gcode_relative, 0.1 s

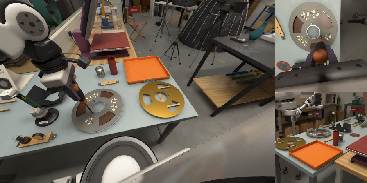R 532 109 182, 0 1 -100, -100 8 0, 31. Base. Camera 242 -28 453, 61 -23 -76, -36 -93 0

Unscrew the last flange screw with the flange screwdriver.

G91 G1 X0.0 Y0.0 Z0.0 A-0.1 B-0.1 C11.9 S21.7
